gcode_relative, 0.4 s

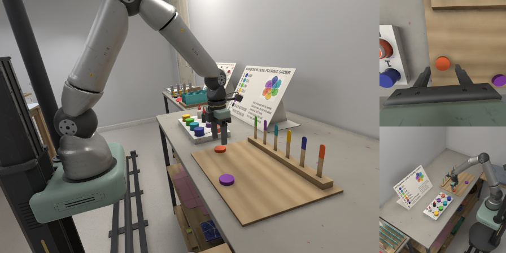R 501 7 60, 0 0 -100, 7 -100 0, 62. Base. Camera 208 -686 383, 24 91 -33, 95 -29 -11

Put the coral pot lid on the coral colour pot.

G91 G1 X-0.5 Y0.3 Z-23.7
